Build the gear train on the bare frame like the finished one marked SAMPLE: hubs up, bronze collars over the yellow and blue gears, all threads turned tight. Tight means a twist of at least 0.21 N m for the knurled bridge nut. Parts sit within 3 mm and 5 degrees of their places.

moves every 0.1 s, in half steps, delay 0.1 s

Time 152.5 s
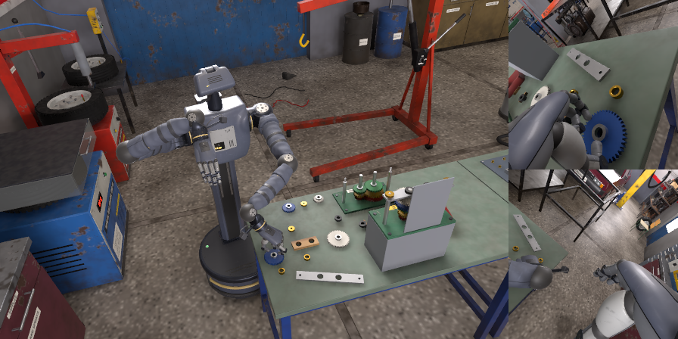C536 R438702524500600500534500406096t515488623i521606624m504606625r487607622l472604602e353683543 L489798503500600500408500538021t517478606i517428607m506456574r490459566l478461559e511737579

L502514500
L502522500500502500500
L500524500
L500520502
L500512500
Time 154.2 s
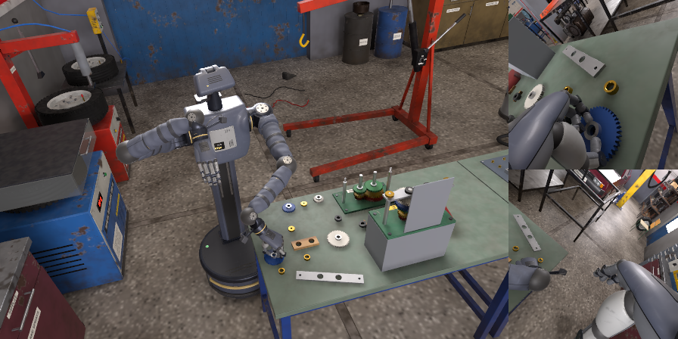C536 R437702524500600500534500406096t515488623i521606624m504606625r487607622l472604602e353683543 L489804503500600500408500539012t517473606i518435607m506456573r490459565l479461558e510740579

Lt503475488i505523487m500500497r500500497l500500498
Lm500500497l500500498
Lt503475487m500500497r500500497l500499498
Li505523486m500500497r499500497l501499498
hold
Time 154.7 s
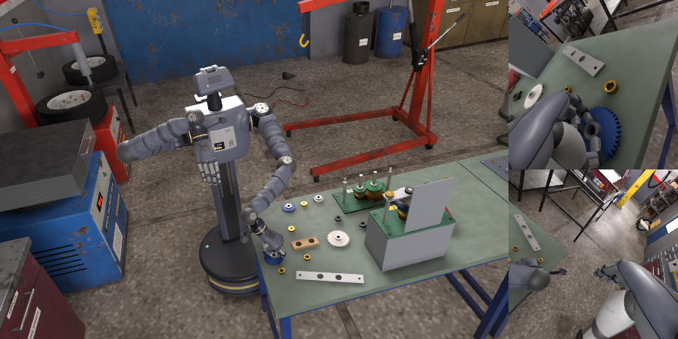C536 R437702524500600500534500406096t515488623i521606624m504606625r487607622l472604602e353683543 L489803503500600500408500539012t517472607i517435607m506456568r491459560l479460555e510740579

Lm500500497r500499497l500499498
hold
hold
Lm500499498r499499499l500499499
hold
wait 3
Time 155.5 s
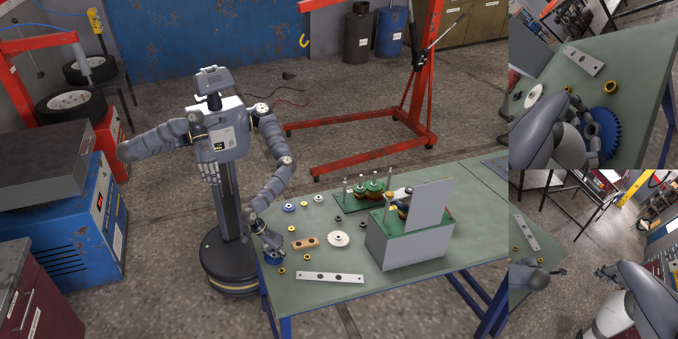C536 R437702524500600500534500406096t515488623i521606624m504606625r487607622l472604602e353683543 L489803503500600500408500539012t517472607i517435608m506455563r490458556l478458551e510740579

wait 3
L504498501
L509490504
L522478510
L538464517e547478511
L556450528e567472520
L572446537e581470531
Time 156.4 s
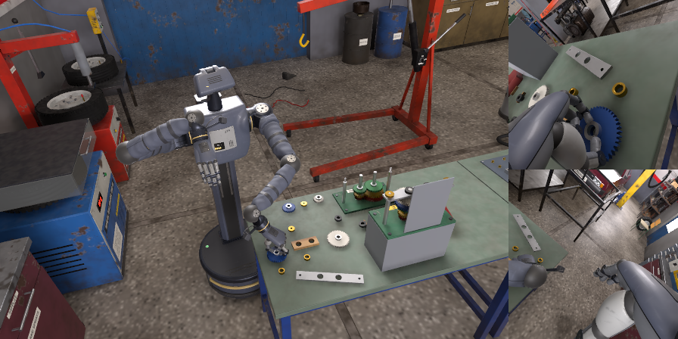C536 R437702524500600500534500406096t515488623i521606624m504606625r487607622l472604602e353683543 L494800505500600500408500539012t517472607i517435608m506455563r490458556l478458551e516738581

L584448543
L586452546
L584452547
L585454549e572472555
L585456551e569468560
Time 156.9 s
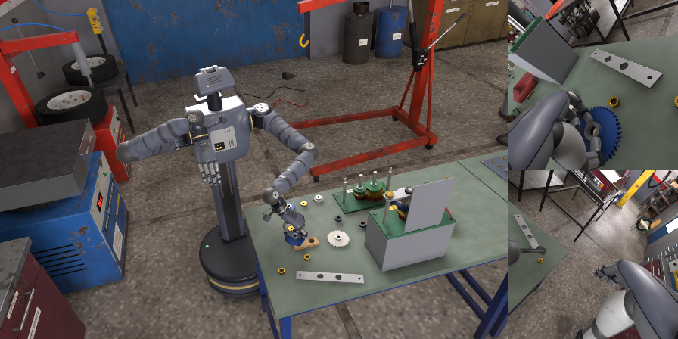C536 R438702524500600500534500406096t515488623i521606624m504606625r487607622l472604602e353683543 L515787516500600500408500539012t517472607i517435608m506455563r490458556l478458551e538732593

L584456553
L582458555
L582458555
L582460557
L581460560e544472577
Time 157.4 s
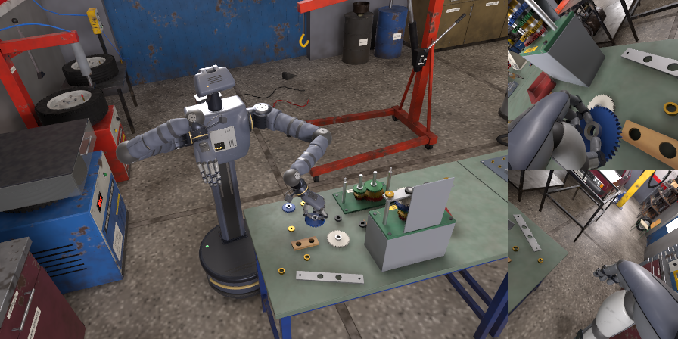C536 R438702524500600500534500406096t515488623i521606624m504606625r487607622l472604602e353683543 L538776531500600500408500539012t517472607i517435608m506455563r490458556l478458551e555725611

L579462562
L579462562500498500500
L580464564
L578464566
L576468567
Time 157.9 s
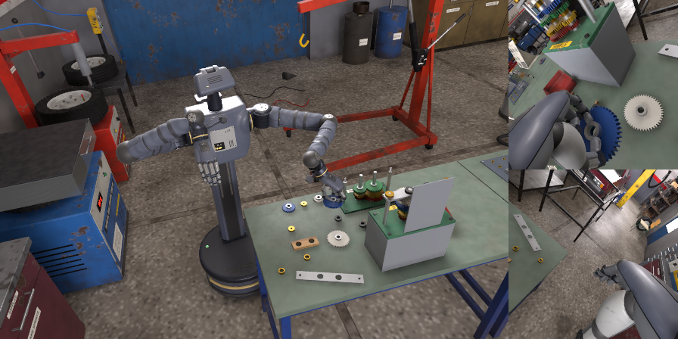C536 R438702524500600500534500406096t515488623i521606624m504606625r487607622l472604602e353683543 L560767547500600500408500538012t517472607i517435608m506455563r490458556l478458551e564720634

L575468569
L573470571
L573470573
L574476575
L572482576
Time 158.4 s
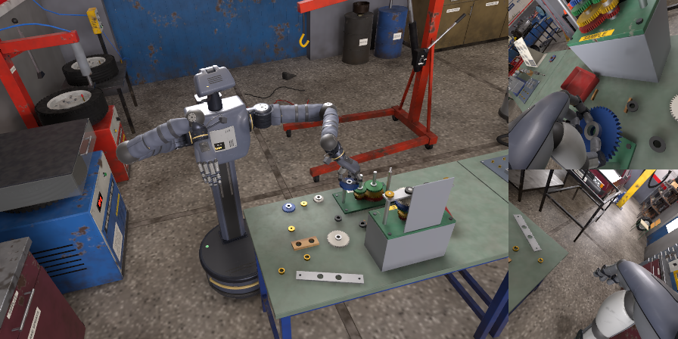C536 R438702524500600500534500406096t515488623i521606624m504606625r487607622l472604602e353683543 L580759566500600500408500538012t517472607i517435608m506455563r490458556l478458551e567716657

L565492571
L555502563
L537512542
L516514521
L503510506
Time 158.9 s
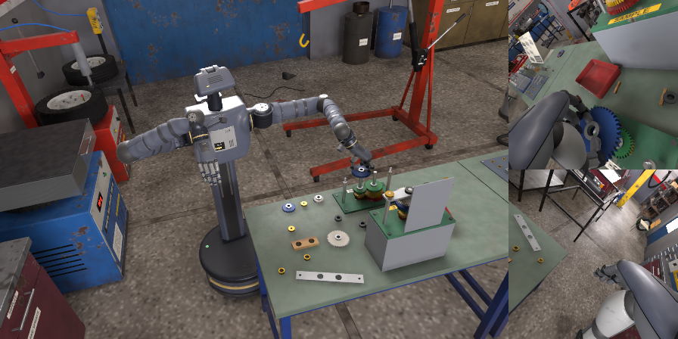C536 R438702524500600500534500406096t515488623i521606624m504606625r487607622l472604602e353683543 L596759584500600500408500538012t517472607i517435608m506455563r490458556l478458551e564714674

hold
hold
hold
hold
L498500500500500502500
L498504498
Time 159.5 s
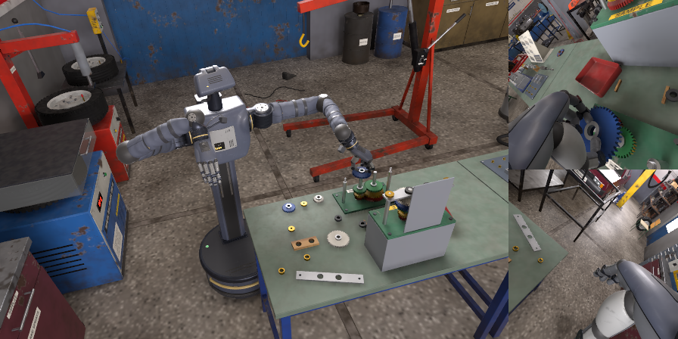C536 R438702524500600500534500406096t515488623i521606624m504606625r487607622l472604602e353683543 L597761584500600500408500538012t517472607i517435608m506455563r490458556l478458551e564714675

L498506498502500502500
L498506500
L500508502
L500508502
L498506500
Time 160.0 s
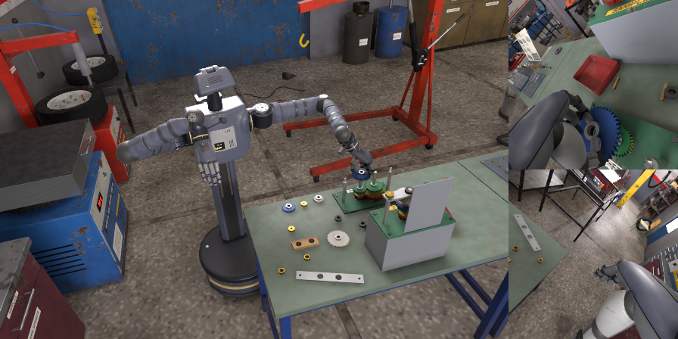C536 R438702524500600500534500406096t515488623i521606624m504606625r487607622l472604602e353683543 L597763584499600501408498538012t517472607i517435608m506455563r490458556l478458551e564714674

L498506500
hold
hold
hold
L498508500498500500500
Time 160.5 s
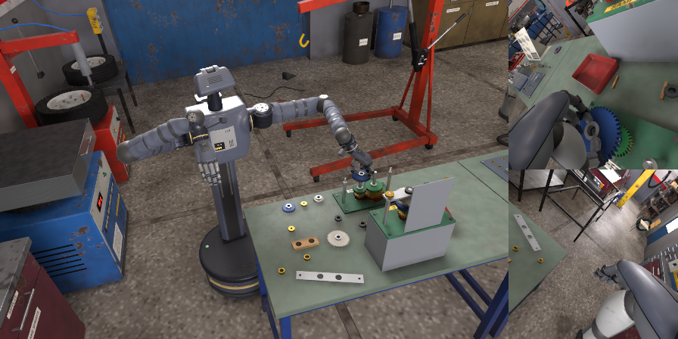C536 R438702524500600500534500406096t515488623i521606624m504606625r487607622l472604602e353683543 L597765584499600501408498538012t517472607i517435608m506455563r490458556l478458551e564715674

L498520502494500503500
L500530502489500506500
L500536502481500508500
L498538502477500509500
L498534502477500509500
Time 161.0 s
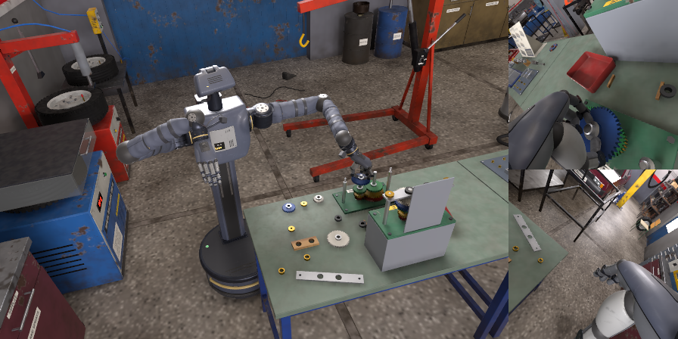C536 R438702524500600500534500406096t515488623i521606624m504606625r487607622l472604602e353683543 L597772584495600493408498538012t517472607i517435608m506455563r490458556l478458551e564714677

L500532502483500507500
L500528500487500507500
L498522500
L498514500496500501500
L498508500
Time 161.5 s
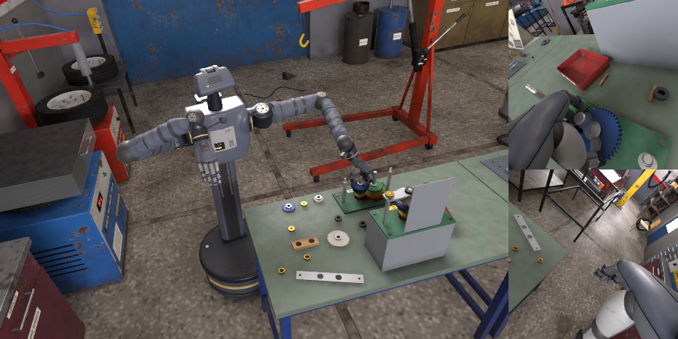C536 R438702524500600500534500406096t515488623i521606624m504606625r487607622l472604602e353683543 L597780584489597479408498539012t517472607i517435608m506455563r490458556l478458551e562714681

hold
hold
Lt502486493i502513494
Lt500501500i500501500
L500498500t500502500i500499500
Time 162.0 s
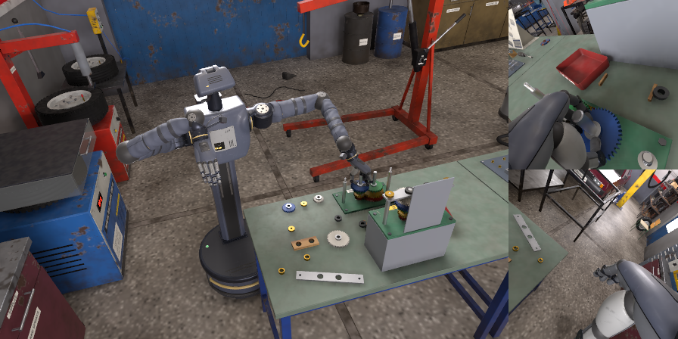C536 R437702524500600500534500406096t515488623i521606624m504606625r487607622l472604602e353683543 L597781584489597478408498539012t517472607i517435608m506455563r490458556l478458551e562714681

L500498500t500503500i500497500
Lt499504501i499496500
L500496500t499506499i499494499m500501503r500500502l500501501
L500486500t499503499m500501506r500501504l501503503
L500472500t500501499l500501503
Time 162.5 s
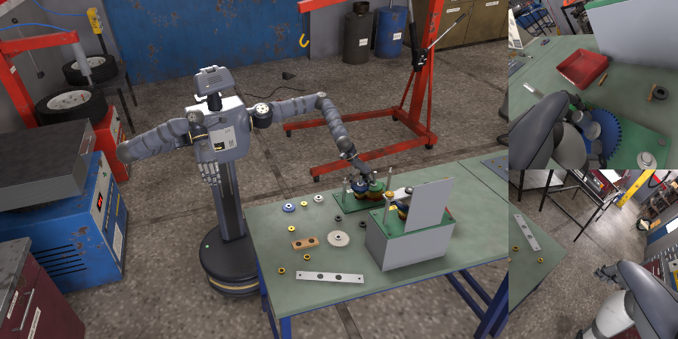C536 R437702524500600500534500406096t515488623i521606624m504606625r487607622l472604602e353683543 L597781584489597478408498539019t516477608i517430608m506456563r490458557l478458552e562714681

L500448500m500500506r500501506l501501505
L496428503m500500506l500501504
L473422509500502500500r500501505l501501504
Re500498500 L446430517498508502500r500500502e486498535
L421456524498516502500m500500501r500500502l501500502
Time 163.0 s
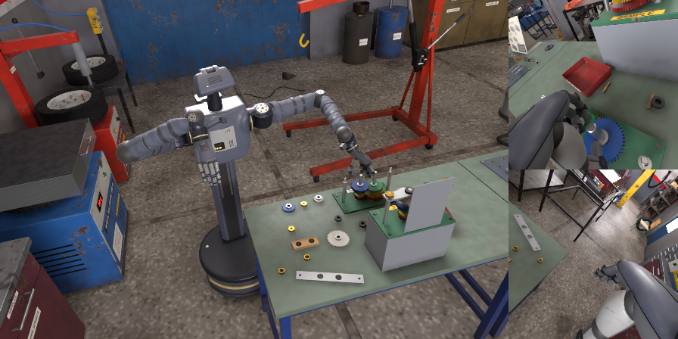C536 R438702524500600500534500406096t515488623i521606624m504606625r487607622l472604602e353683543 L594766584489597478408498539021t516478607i517427607m506457573r490460564l478461558e561712684

L407484526497524505500l500500501
L401506523497530507500
L403516515495534507500
L408522508495536507500
L413526505495536507500
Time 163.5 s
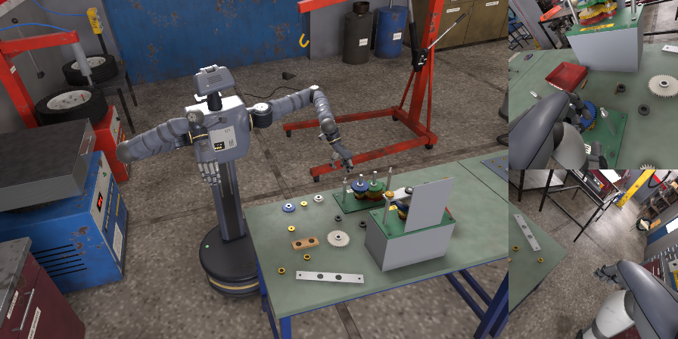C536 R437702524500600500534500406096t515488623i521606624m504606625r487607622l472604602e353683543 L570762590481596479419497559021t516478607i517427607m506457574r490460566l478461560e555710696

L416528500495536505500
L420530495495538505500
L423532493495536507500
L425534490497536507500
L424536484497536507500e518512476
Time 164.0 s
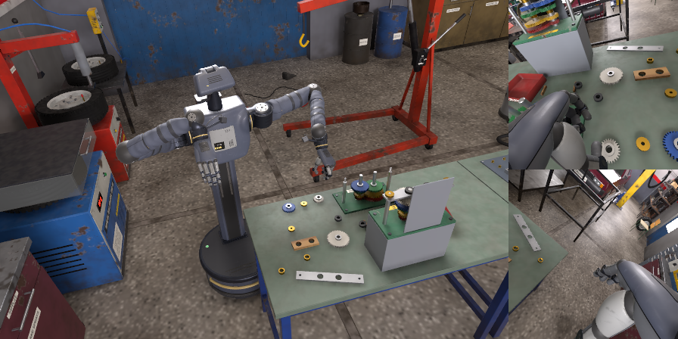C536 R437702524500600500534500406096t515488623i521606624m504606625r487607622l472604602e353683543 L547769590469594483444497583021t516478607i517427607m506457574r490460566l478461560e554709698

L425538480495536507500
L422542476495536505500
L420548475495534505500
L421554469495532507500
L424558466495530505500
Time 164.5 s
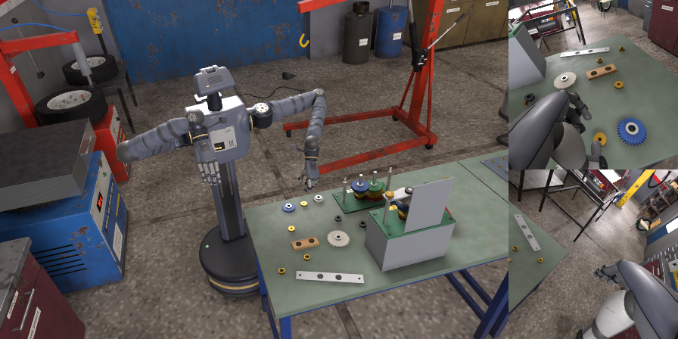C536 R437702524500600500534500406096t515488623i521606624m504606625r487607622l472604602e353683543 L526781585460591492475498597021t516478607i517427607m506457574r490460566l478461560e560713686

L435562468496524503500
L448560475498516502500
L469546486
L487530494
L496514499
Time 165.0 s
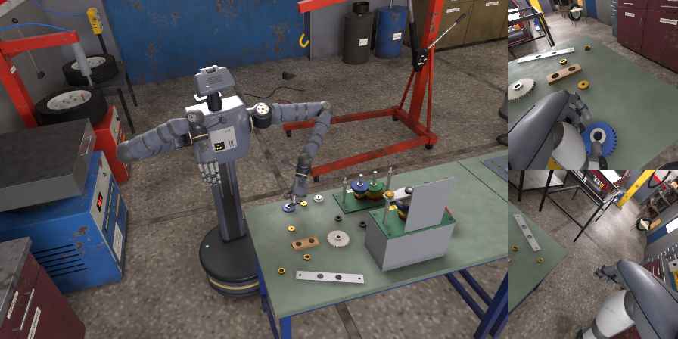C536 R437702524500600500534500406096t515488623i521606624m504606625r487607622l472604602e353683543 L510796577456590498493499600021t516478607i517427607m506457574r490460566l478461560e565721668

L500504500500500500500
hold
hold
L500500500
hold
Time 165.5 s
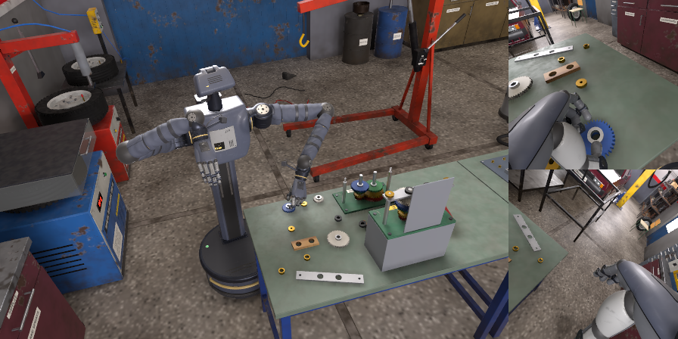C536 R437702524500600500534500406096t515488623i521606624m504606625r487607622l472604602e353683543 L510798577456590498493499600021t516478607i517427607m506457574r490460566l478461560e566722666

L500504500
L500510500
L500518500498502500500
L500522502
L500522502
L502516500
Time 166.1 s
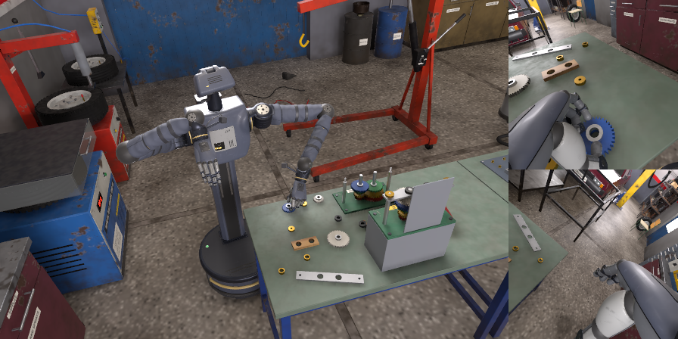C536 R437702524500600500534500406096t515488623i521606624m504606625r487607622l472604602e353683543 L510801577456590497494500600021t516478607i517427607m506457574r490460566l478461560e566723665

L502510500
L500506500
hold
hold
Lt500496500i500504500
Lt500488500i501511500
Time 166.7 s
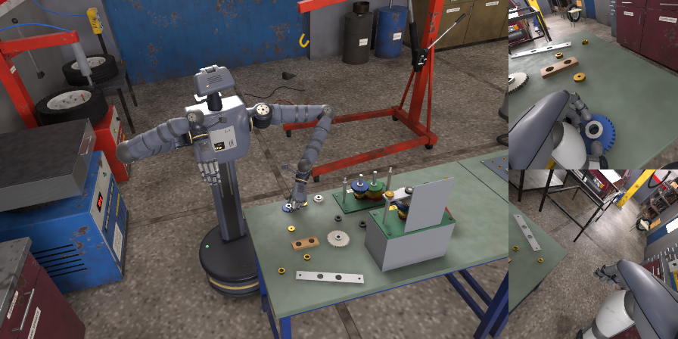C536 R437702524500600500534500406096t515488623i521606624m504606625r487607622l472604602e353683543 L510803577456590497494500600021t517479606i517428607m506457574r490460566l478461560e566724665

Li501511500
Li500505500
Lt499503500i500502499
Lt499498497i501507496m500500498r500500498l501500498
Lt500493496i502512494m500500497r500500497
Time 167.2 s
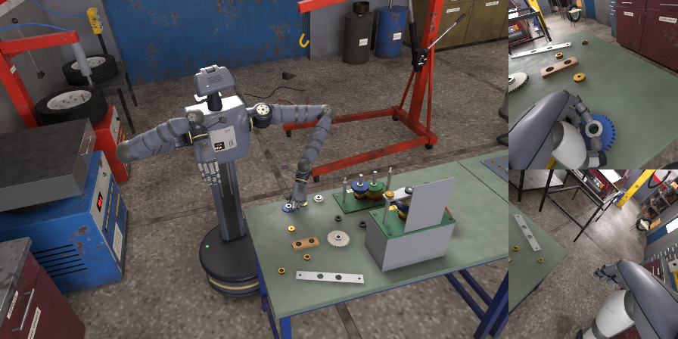C536 R437702524500600500534500406096t515488623i521606624m504606625r487607622l472604602e353683543 L510803577456590497494500600012t518472607i517434608m506457574r490460566l478461560e566724665

Lt500490496m500500497l501500497
Lt500488496i502513495m500500497r500500497
Lm500500497r500500497l501500497
Li503514494m500500497
Lm500500497r500500497l500500498
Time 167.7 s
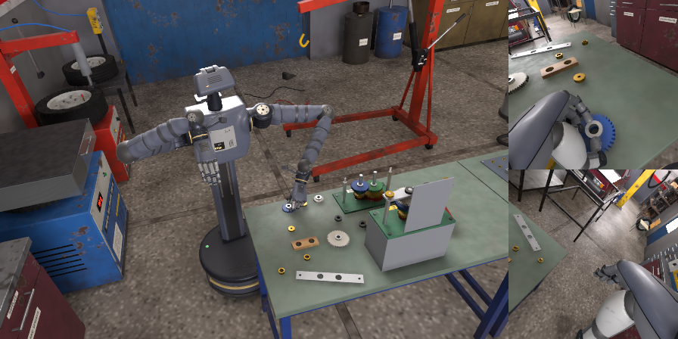C536 R437702524500600500534500406096t515488623i521606624m504606625r487607622l472604602e353683543 L510803577456590497494501600012t518473606i517435608m506456570r490460562l479461556e566724664

Lm500500497l500500498
hold
Lm500500497r500499497l500499498
hold
hold
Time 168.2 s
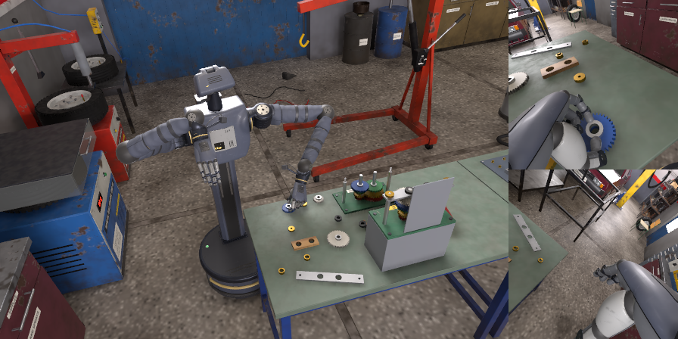C536 R437702524500600500534500406096t515488623i521606624m504606625r487607622l472604602e353683543 L510803577456590497494501600012t518472606i519435608m506456565r490459558l479460553e566724665

Lt500489495m500499498r500499499l500499499
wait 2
L500496502r500499499l500499499
L505486503
L516468507500498500500t501491496i501512494
L529452515t502489495i501513493r499499499
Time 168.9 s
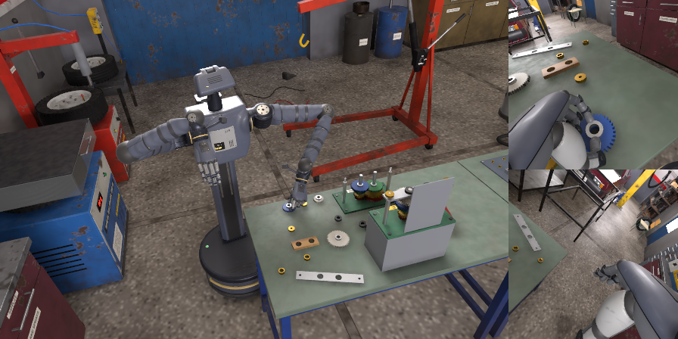C536 R437702524500600500534500406096t515488623i521606624m504606625r487607622l472604602e353683543 L511802578456590497494500600012t517472607i519435609m506455562r490458556l478458551e566723665

L550442525500490500500i501514493
L567438532500482500500
L578438534500478500500
L582442533500474500500
L585446530500470500500e467478572
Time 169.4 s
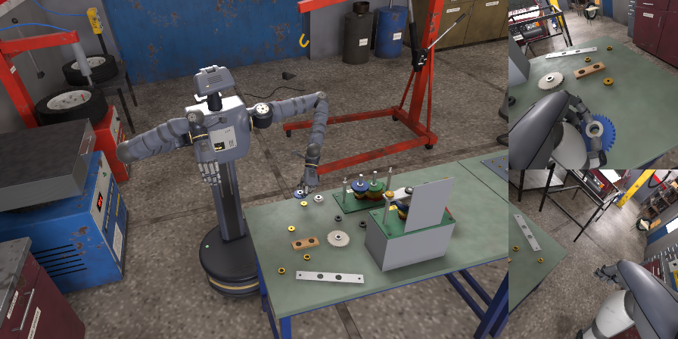C536 R437702524500600500534500406096t515488623i521606624m504606625r487607622l472604602e353683543 L527786585457590491480500598012t518473607i517435608m506455562r489457556l478458550e562714683

L587448528500468500500e466486564
L588452524500466500500e468488557
L590456523500464500500e472494542
L591456519500464500500
L591458515500464500500
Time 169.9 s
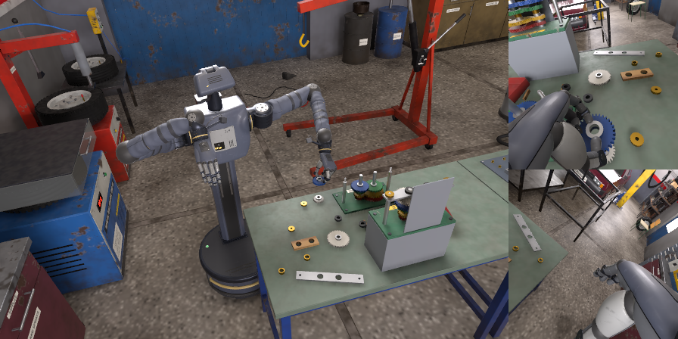C536 R437702524500600500534500406096t515488623i521606624m504606625r487607622l472604602e353683543 L552773591462590478450500587012t518473607i517435608m506455562r489457556l478458550e553709700

L592460511502464500500
L591462507502464500500
L595462504500464500500
L596464502500464500500
L597468497500466498500e513510483
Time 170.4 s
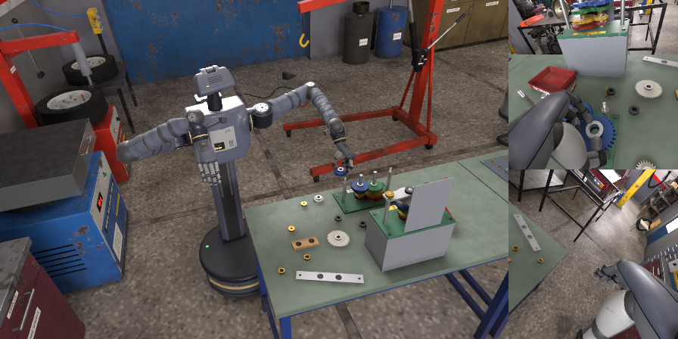C536 R437702524500600500534500406096t515488623i521606624m504606625r487607622l472604602e353683543 L577763593471590467424499565012t518473607i517435608m506455562r489457556l478458550e551708702

L598470491500468498500
L599474487500470500500
L599482485502474500500
L590496482502480498500
L578508481500486498500
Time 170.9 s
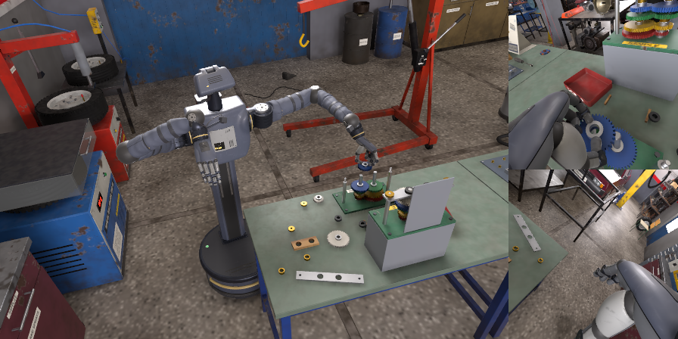C536 R438702524500600500534500406096t515488623i521606624m504606625r487607622l472604602e353683543 L605757590481590461409499542012t518473607i517435608m506455562r489457556l478458550e556710694

L550514486
L524518495
L506512499
hold
hold
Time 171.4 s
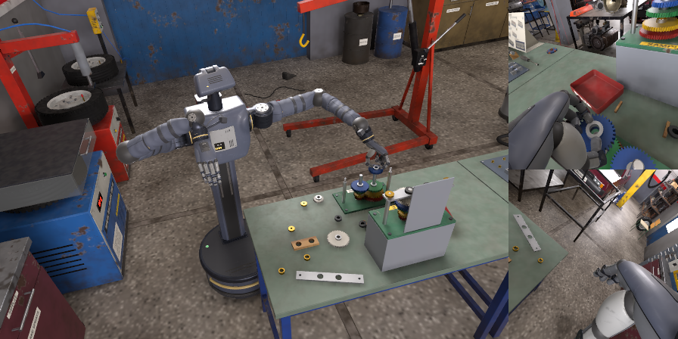C536 R438702524500600500534500406096t515488623i521606624m504606625r487607622l472604602e353683543 L614760588483590460408500538012t518473607i517435608m506455562r489457556l478458550e560712687

hold
L498500500
L498502502498500500500
L498504502496500501500
L498506502494500501500
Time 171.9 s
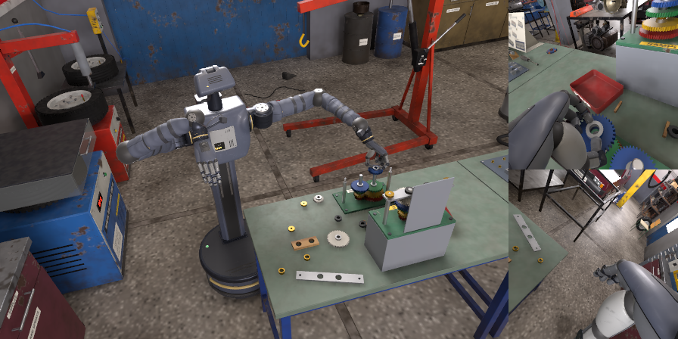C536 R438702524500600500534500406096t515488623i521606624m504606625r487607622l472604602e353683543 L614761588483589459408500538012t518473607i517435608m506455562r489457556l478458550e560712687

L500506500
L500506500
L498508500
L498508500
L500506500
